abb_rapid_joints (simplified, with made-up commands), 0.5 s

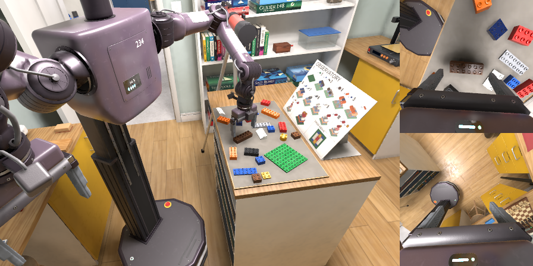R joints 29 137 -17 129 -77 43 115, 283 -418 1248, 0 0 -100, 0 -100 0, 110. L joints 82 74 -118 109 -57 -13 90, 359 356 888, 1 0 -100, 53 85 0, 110. Torso joints 850. Base. Camera 595 -483 1557, -39 68 -62, 90 44 -8
T_ROB_R: MoveAbsJ [29.1,136.8,-16.6,128.8,-76.6,42.9,114.9], v10, fine, tool0;
T_ROB_R: g_MoveTo 110.0;
T_ROB_L: MoveAbsJ [82.2,73.9,-117.7,108.8,-56.5,-13.0,89.7], v10, fine, tool0;
T_ROB_L: g_MoveTo 109.6;
Set_torso [849.5];
Set_base [0.0,0.0,0.0];

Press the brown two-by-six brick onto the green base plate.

T_ROB_R: MoveAbsJ [29.1,136.8,-16.5,128.8,-76.6,42.9,114.9], v10, fine, tool0;
T_ROB_L: MoveAbsJ [81.3,73.3,-117.9,108.0,-55.4,-13.2,89.3], v10, fine, tool0;
T_ROB_L: g_MoveTo 110.0;
Set_base [0.0,-0.1,0.0];
